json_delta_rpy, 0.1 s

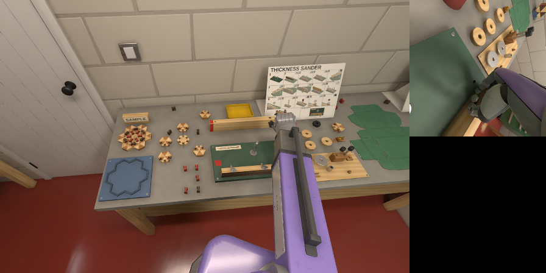R 554 11 49, -51 18 -84, 34 -85 -39, 11, tips 15 27 122, 15 69 123, 7 36 86, -9 31 78, -18 32 70. Base. Camera 27 197 829, 57 20 -80, 33 -94 0

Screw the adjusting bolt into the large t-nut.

{"arm": {"position": {"x": -0.3, "y": 0.3, "z": -0.5}, "rotation": {"roll": 2.6, "pitch": 1.6, "yaw": -0.1}, "grip": 0.04}}
